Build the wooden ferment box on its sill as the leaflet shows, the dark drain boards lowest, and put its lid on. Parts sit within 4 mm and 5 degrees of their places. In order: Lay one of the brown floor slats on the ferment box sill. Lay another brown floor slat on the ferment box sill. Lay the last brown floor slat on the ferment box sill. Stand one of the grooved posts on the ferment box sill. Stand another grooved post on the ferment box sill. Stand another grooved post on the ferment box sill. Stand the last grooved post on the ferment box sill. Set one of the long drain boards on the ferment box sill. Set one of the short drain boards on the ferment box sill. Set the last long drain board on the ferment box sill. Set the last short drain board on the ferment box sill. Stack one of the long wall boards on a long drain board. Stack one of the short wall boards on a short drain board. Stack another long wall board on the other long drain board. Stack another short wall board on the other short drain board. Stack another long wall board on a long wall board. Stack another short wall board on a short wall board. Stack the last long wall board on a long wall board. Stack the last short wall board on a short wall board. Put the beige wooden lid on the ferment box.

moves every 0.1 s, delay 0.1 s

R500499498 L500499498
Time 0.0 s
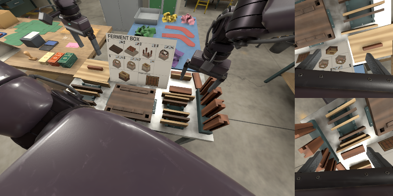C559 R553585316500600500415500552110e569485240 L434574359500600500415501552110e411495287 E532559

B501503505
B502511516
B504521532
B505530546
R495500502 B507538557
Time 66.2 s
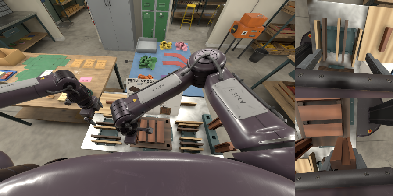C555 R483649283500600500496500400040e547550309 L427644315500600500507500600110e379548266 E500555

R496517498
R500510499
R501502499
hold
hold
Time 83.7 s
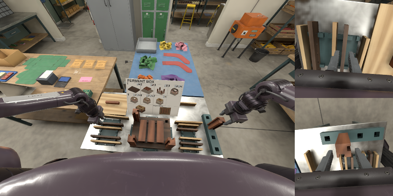C555 R620648310500600500493500400054e634553242 L422671316500600500507500600022e381556272 E500555

R500529499
R500528499
R500521498
R499513498
R499506499 L499499499
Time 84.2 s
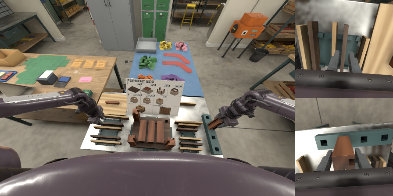C555 R620663310500600500493500400054e633554248 L422671316500600500507500600022e381556272 E500555

R499501499
hold
R500499499500500500460
R500499499500500500460
R499499499500500500460
hold
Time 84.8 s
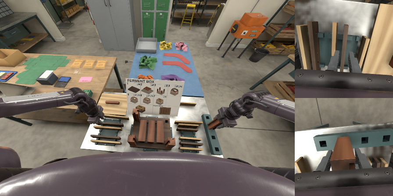C555 R620665310500600500493500400054e633554249 L422670316500600500507500600022e381556272 E500555

R500499499500500500460
R500499499500500500490
R500499499500500500490
R499499499500500500490
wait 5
R500491499
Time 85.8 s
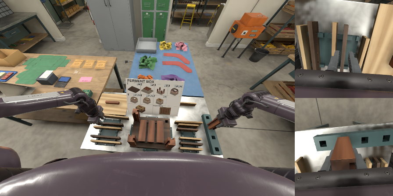C555 R620665310500600500493500400040e633554249 L422670316500600500507500600022e381556272 E500555

R499481499
R499471499
R497466499
R487475500
R474488502
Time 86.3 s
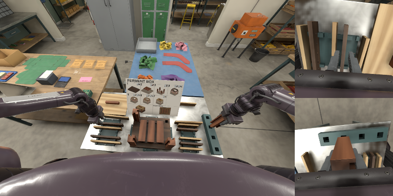C555 R619652310500600500493500400040e633553244 L422670316500600500507500600022e381556272 E500555

R457495506
R444496508
R438495508
R436495506e489496542
R436495506e483496546
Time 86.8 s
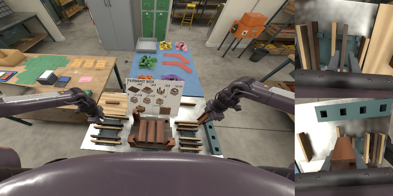C555 R592650314500600500493500400040e631552255 L422671316500600500507500600022e381556272 E500555

R437495507e476496549
R437496507e473498550
R437495508e467499549
R441496507e464500545
R448497506
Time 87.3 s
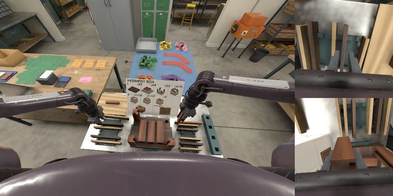C555 R557648318500600500493500400040e618550282 L422671316500600500507500600022e381555272 E500555

R460504504
R472513502
R486517500
R497516500
R501510499
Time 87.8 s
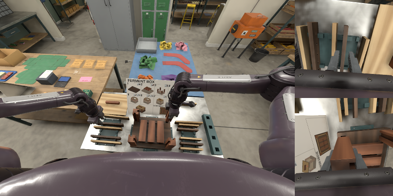C555 R540653320500600500493500400040e604554296 L422671315500600500507500600022e382555271 E500555

hold
hold
hold
hold
hold
hold
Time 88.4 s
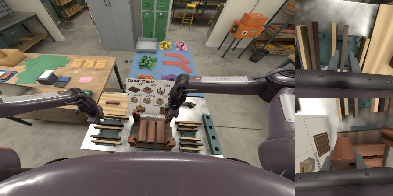C555 R540655320500600500493500400040e603555296 L422671315500600500507500600022e382555272 E500555

hold
hold
R502499499
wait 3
R501502499 L501504499
R500505499 L501509499500501501500e503509504
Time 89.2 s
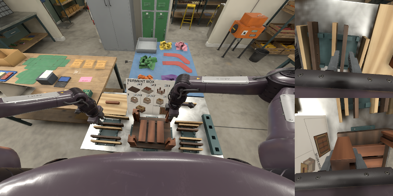C555 R540655320500600500493500400040e603555296 L422671315500600500507500600022e382555272 E500555

R500508499 L501514499e504512505
R500511499 L501517499
R501513499 L501518500
R502514499501500500500 L501518500
R501512499 L501515499
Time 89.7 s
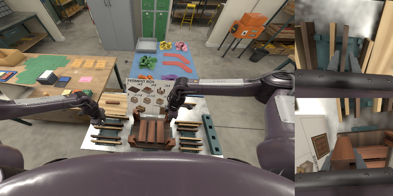C555 R540660320500600500493500400040e602558296 L422679316500600500508500600022e384561274 E500555

R501509498 L501510498
R501504499 L500504499
R501501499 L500501499
hold
R501500499500500500510 L501499499500500500478
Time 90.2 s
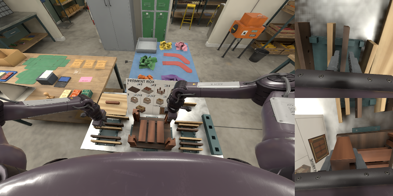C555 R540665320499600500493500400040e602561296 L422684316500600500508500600022e385563276 E500555

hold
hold
hold
hold
hold
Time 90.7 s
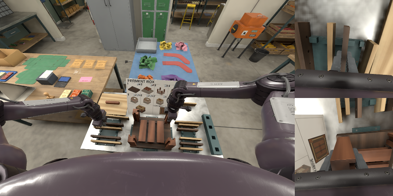C555 R540665320500600500493500400049e602561296 L422684316500600500508500600011e385563276 E500555

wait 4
L501498499
hold
hold
L501499499
hold
R501498499 L501498499
R500491499 L501491499
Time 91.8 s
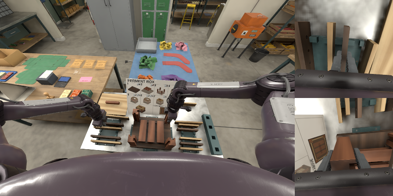C555 R540665320500600500493500400050e602561296 L422684316500600500508500600011e385563276 E500555

R501481498e500488501 L501481499
R503465498 L505468498
R506455496 L512459497
R516464492 L528461495
R527480488500500500472 L544467494e510491518
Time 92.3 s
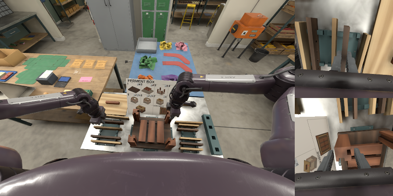C555 R542649319499600501493501400050e606553294 L427669315500600500507500600011e383558272 E500555

R540500483 L555471493e518493528
R549517480 L558472493e523494532
R551529478 L559472494
R548535478 L558472496
R541536481500500499500e517508472 L558472500e540489537
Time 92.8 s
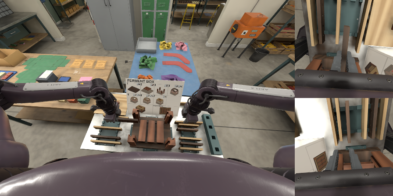C555 R565655310499600500493500400022e621553277 L456653312499600500508500600011e392554286 E500555

R532535485e509506482 L557473504e547480534
R520528491 L556473509500500499500e554471531
R508519495 L555474514e556464524
R501508498 L552475517e553472517
L547478518e547487512
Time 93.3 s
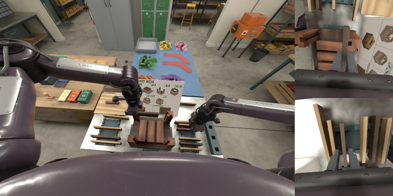C555 R578671304500600500493500400022e626558267 L488638317499600500508500600011e418541304 E500555

R498499499 L535490515e536498508
L523503512
L511512506
L503515502
L500510500
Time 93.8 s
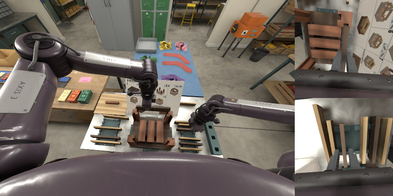C555 R577671304500600500493500400022e626558268 L502638324499600500508501600011e436540308 E500555

L499503498
hold
hold
R500499499
hold
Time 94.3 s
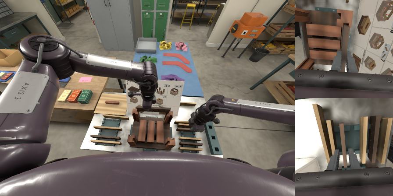C555 R577671304500600500493500400022e626558268 L503640324500600500508500600011e436541308 E500555

hold
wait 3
R497499499 L498499499
L497499499
hold
hold
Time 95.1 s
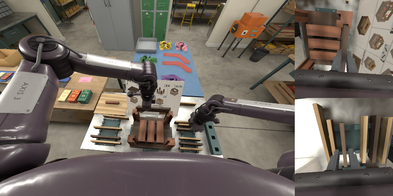C555 R577671304500600500493500400022e626558268 L502640324500600500508500600011e436541308 E500555

hold
R499502498 L499503498
R499505499 L498508498
R499506499 L498515498
R499507499 L499521499
R499510499 L499530499500500500500
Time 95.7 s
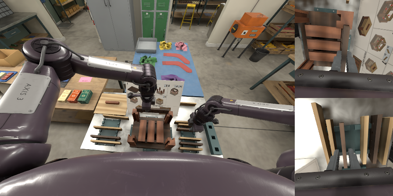C555 R577673304500600500493500400022e625559269 L502644324499600500508500600011e436544309 E500555

R499514499 L499538499
R500515499500499500500 L499542499e512524502
R500514500 L499542499e514523501
R499511498 L499539499
R499508499 L499534498
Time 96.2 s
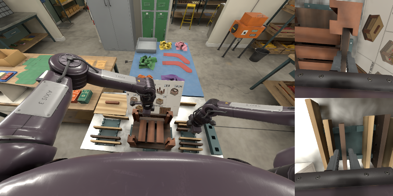C555 R577680304500600500494500400022e623562271 L502665324499600499508501600011e442555309 E500555

R499506499 L498523499
R499506498 L498513499
R499503499 L499506499
hold
hold
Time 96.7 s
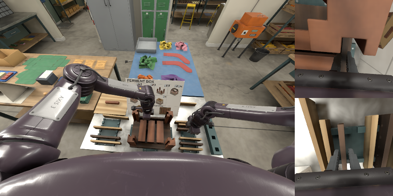C555 R577684304500600500494500400022e622563273 L502676324499600500508500600011e444563309 E500555

R499499499500500500478 L499500499500500500510
L499500499500500500508
hold
hold
hold
hold
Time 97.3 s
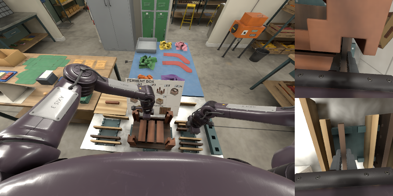C555 R577684304500600500494500400011e622563273 L502676324499600500508501600019e444563309 E500555

L499499498
hold
hold
hold
R500492499 L499492499
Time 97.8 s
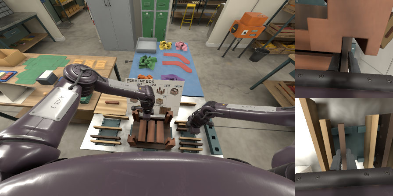C555 R577684304500600500493500400011e622563272 L502677324499600500508501600019e444563309 E500555

R499484498e502492498 L499483499
R497477498500499500500e503489497 L498468498
R492474497500497500500e503489498 L496457495
R480476496500492500500 L491458488
R466480493500485499500 L484466481500500500503
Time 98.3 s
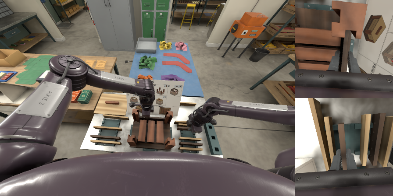C555 R574674304500600500497500400011e624559270 L501662323499600500508500600019e440555309 E500555

R454479492500480499500 L475482472e474487495
R447477490500477500500 L466497464e471493494
R445476489500476500500 L459505463
R444476489500475500500 L454509465
R445476489500475500500 L450511470
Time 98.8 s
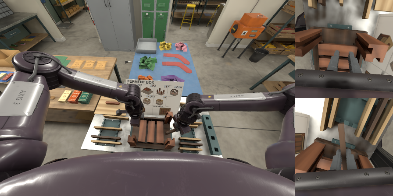C555 R548664299500600500538500408011e614559285 L484658306499600500508500600022e423550306 E500555

R445475491500475501500 L447510475
R445475494500475500500e449491534 L445510480e445510466
R445475496500475500500e442480531 L443509485e441516454
R444475499500475500500e442474524 L442509489500500500500e443517444
R445475503500475500500e445478516 L441509493e452509441
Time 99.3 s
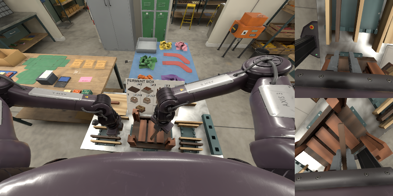C555 R518648295500600500577500437011e587552304 L454662295500600500508500600022e394554288 E500555

R446476506499475500500e446473509 L441509494e462504440
R448476510500475501500e448470503 L444508494e473502444
R453477512500477501500e455479499 L452507495
R458481513500479501500e462487497 L463506496
R468493511500484501500 L479508498
